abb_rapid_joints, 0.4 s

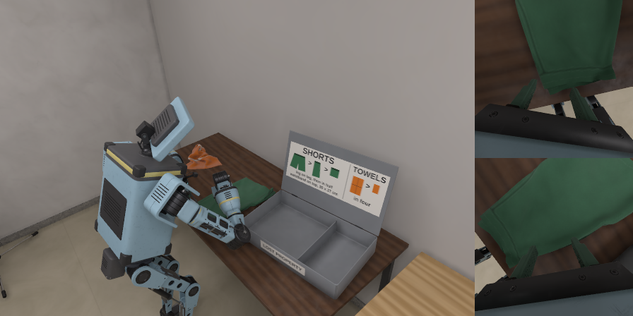R joints 58 31 -45 129 49 -102 4, 406 -102 117, 20 28 -94, 88 -47 5, 66. L joints 93 30 -97 140 53 -92 79, 297 78 91, 19 -9 -98, -51 -86 -2, 65. Torso joints 428. Base. Camera -394 -1278 1267, 52 67 -53, 75 -66 -9
T_ROB_R: MoveAbsJ [58.5,30.7,-45.4,128.6,49.3,-101.6,4.1], vmax, fine, tool0;
T_ROB_R: g_MoveTo 66.5;
T_ROB_L: MoveAbsJ [93.5,30.5,-96.6,140.2,53.4,-91.7,79.1], vmax, fine, tool0;
T_ROB_L: g_MoveTo 65.3;
Set_torso [428.0];
Set_base [0.0,0.0,0.0];

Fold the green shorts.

T_ROB_R: MoveAbsJ [56.4,31.6,-49.0,133.5,48.2,-100.9,0.8], vmax, fine, tool0;
T_ROB_L: MoveAbsJ [95.0,34.0,-99.8,141.8,50.5,-85.3,62.5], vmax, fine, tool0;
Set_base [0.0,0.2,0.0];
